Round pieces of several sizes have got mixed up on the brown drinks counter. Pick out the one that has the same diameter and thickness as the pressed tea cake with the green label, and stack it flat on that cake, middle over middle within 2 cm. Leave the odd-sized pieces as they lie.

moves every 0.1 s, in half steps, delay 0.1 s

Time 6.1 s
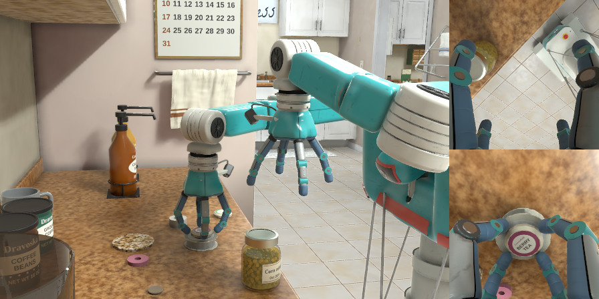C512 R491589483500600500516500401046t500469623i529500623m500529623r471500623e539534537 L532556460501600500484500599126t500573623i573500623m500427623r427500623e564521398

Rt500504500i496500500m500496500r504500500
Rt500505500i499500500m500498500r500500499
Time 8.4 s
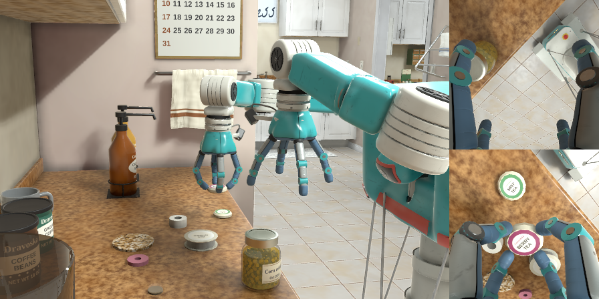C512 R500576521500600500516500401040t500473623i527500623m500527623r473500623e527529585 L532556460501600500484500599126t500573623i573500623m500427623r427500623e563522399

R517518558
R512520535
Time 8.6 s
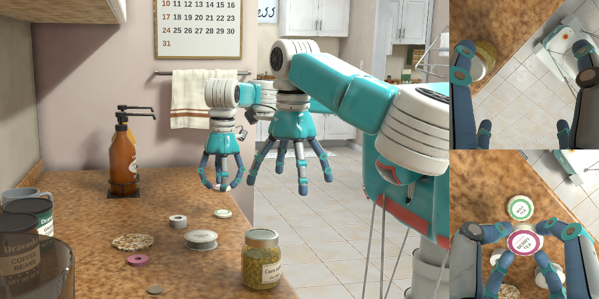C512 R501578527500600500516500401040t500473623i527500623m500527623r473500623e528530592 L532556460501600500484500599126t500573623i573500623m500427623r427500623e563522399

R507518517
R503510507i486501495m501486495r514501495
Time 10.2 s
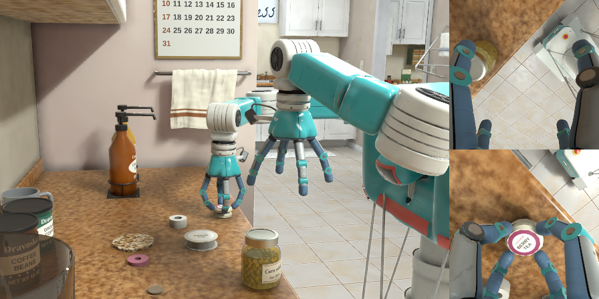C512 R501591527500600500516500401040t500473623i527500623m500527623r473500623e528538594 L532556460501600500484500599126t500573623i573500623m500427623r427500623e563522399

Ri486501495m502486495r514501495
Ri486501495m502486495r514501495
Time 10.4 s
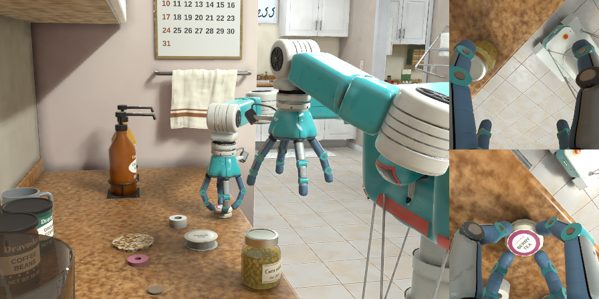C512 R501591527500600500516500401040t500473623i527500623m500527623r473500623e529538594 L532556460501600500484500599126t500573623i573500623m500427623r427500623e563522399

Rt500507498i489501496m502488496r512501496
Rt500502499i496500499m501495499r505500499
Rt500499500i501500500m500501500r499500500
Rt500498500i502500500m500502500r498500500
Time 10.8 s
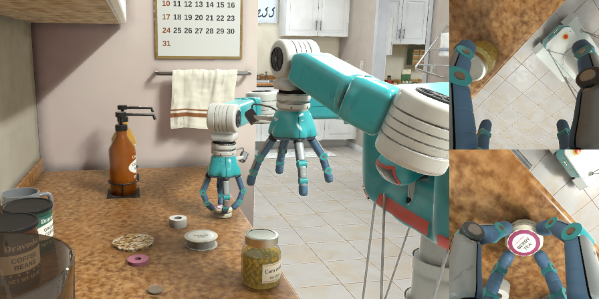C512 R501591527500600500516500401042t500472623i528500623m500527623r473500623e529538594 L532556460501600500484500599126t500573623i573500623m500427623r427500623e563522399

Rt500497500i503500500m500503500r497500500
Rt500497500i503500500m500503500r497500500
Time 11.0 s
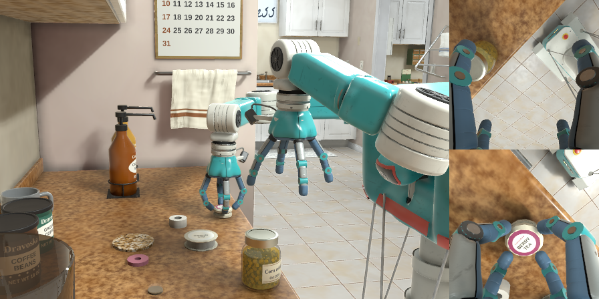C512 R501591527500600500516500401045t500470623i529500623m500529623r471500623e529538594 L532556460501600500484500599126t500573623i573500623m500427623r427500623e563522399

Ri503500500m500503500
Rr498500500
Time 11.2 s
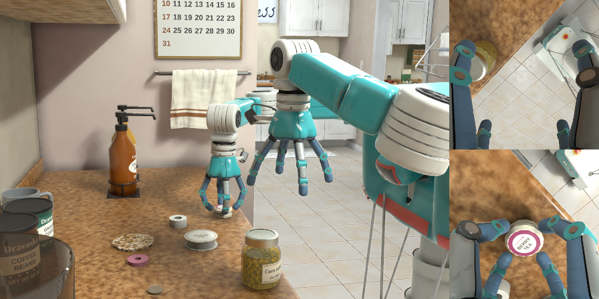C512 R501591527500600500516500401049t500469623i531500623m500531623r469500623e529538594 L532556460501600500484500599126t500573623i573500623m500427623r427500623e563522399

Rt500497500i503500500m500504500r497500500
R500488498t500489500i511500500m500511500r488500500
R502480498t500487500i513500500m500513500r487500500
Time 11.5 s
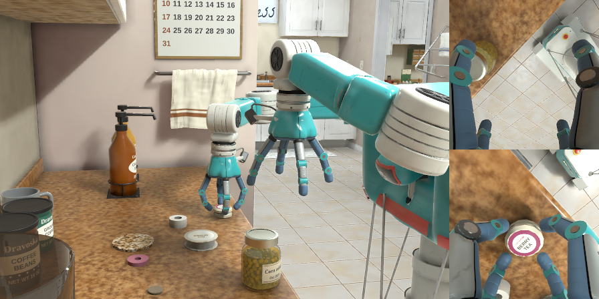C512 R501591527500600500516500401053t500467623i533500623m500534623r467500623e528537594 L532556460501600500484500599126t500573623i573500623m500427623r427500623e563522399

R502466500
R502452502
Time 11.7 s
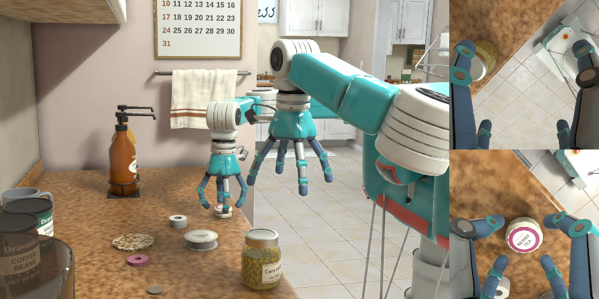C512 R501588527500600500516500401071t500458623i542500623m500542624r458500623e528536594 L532556460501600500484500599126t500573623i573500623m500427623r427500623e563522399

R502436500
R502424500
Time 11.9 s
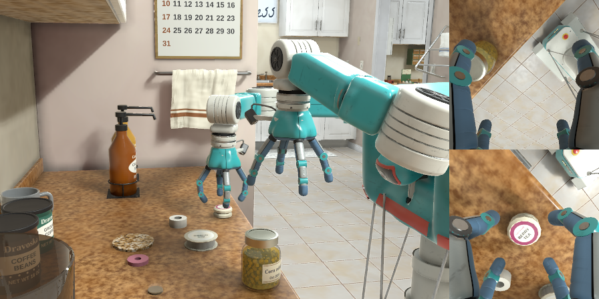C512 R501581527500600500517500401076t500455623i545500623m500545623r456500623e528533594 L532556460501600500484500599126t500573623i573500623m500427623r427500623e563522399

R502426500
R502436500e501464494
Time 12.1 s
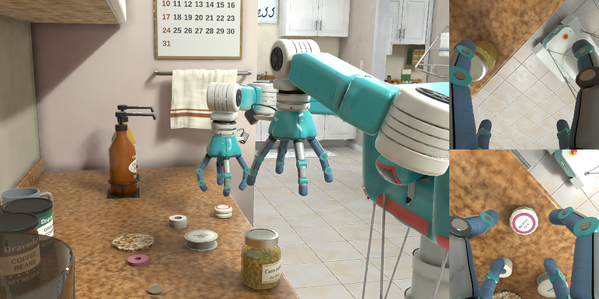C512 R501573527500600500516500401077t500455623i545500623m500545623r455500623e528529593 L532556460501600500484500599126t500573623i573500623m500427623r427500623e563522399

R502454500e502472498
R502470500e501480496
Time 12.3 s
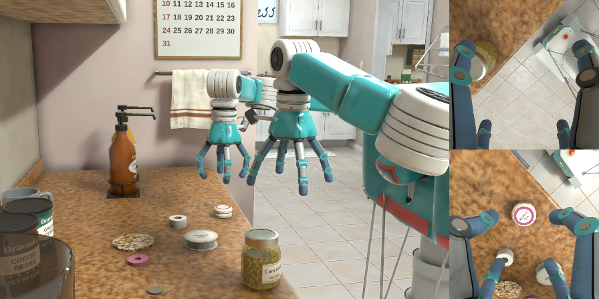C512 R501568527500600500516500401077t500455623i545500623m500545623r455500623e529525593 L532556460501600500484500599126t500573623i573500623m500427623r427500623e564522399

R502486500e500494498
hold
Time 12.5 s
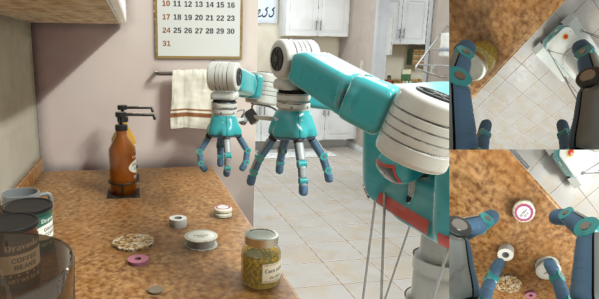C512 R501566527500600500516500401077t500455623i545500623m500545623r455500623e529524593 L532556460501600500484500599126t500573623i573500623m500427623r427500623e564522398

hold
hold
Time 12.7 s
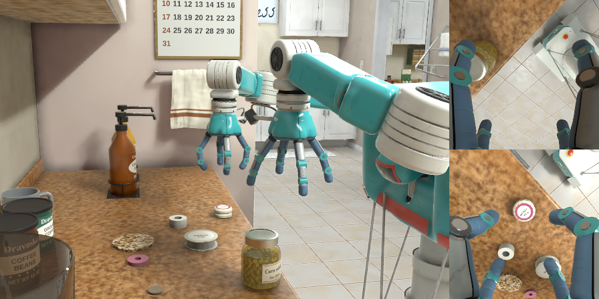C512 R501566527500600500516500401077t500455623i545500623m500545623r455500623e529524593 L532556460501600500484500599126t500573623i573500623m500427623r427500623e564522399

hold
hold
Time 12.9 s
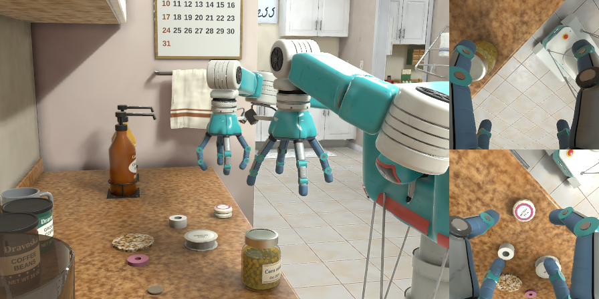C512 R501566527500600500516500401077t500455623i545500623m500545623r455500623e529524593 L532556460501600500484500599126t500573623i573500623m500427623r427500623e564522399

hold
hold
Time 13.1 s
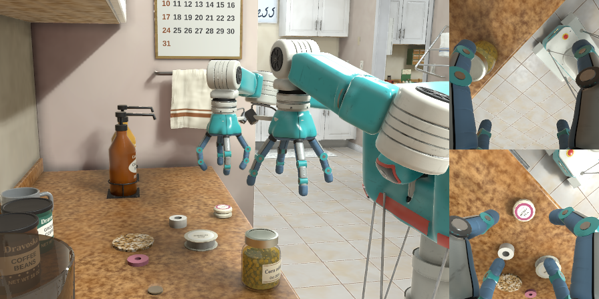C512 R501566527500600500516500401077t500455623i545500623m500545623r455500623e529524593 L532556460501600500484500599126t500573623i573500623m500427623r427500623e564522399

hold
hold
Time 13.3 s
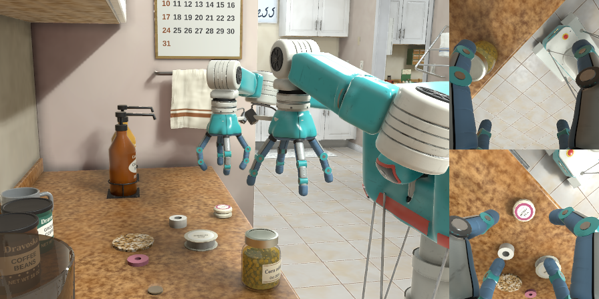C512 R501566527500600500516500401077t500455623i545500623m500545623r455500623e529524593 L532556460501600500484500599126t500573623i573500623m500427623r427500623e564522399

done
